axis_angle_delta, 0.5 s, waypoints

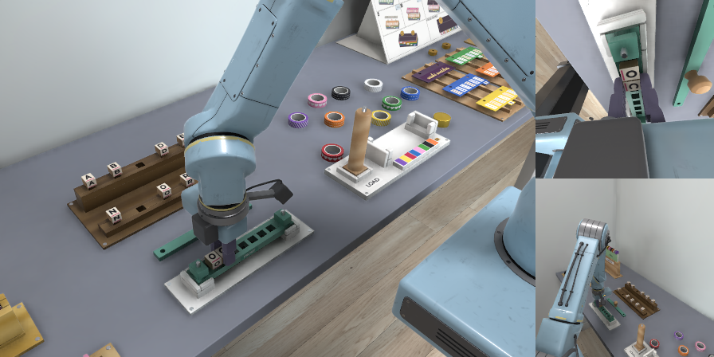R 383 358 44, 0 0 -100, 100 0 0, 19. Camera -8 635 575, 57 -52 -63, -67 -74 1

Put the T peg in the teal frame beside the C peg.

position: 0.0 0.0 0.0; gripper: 3.4
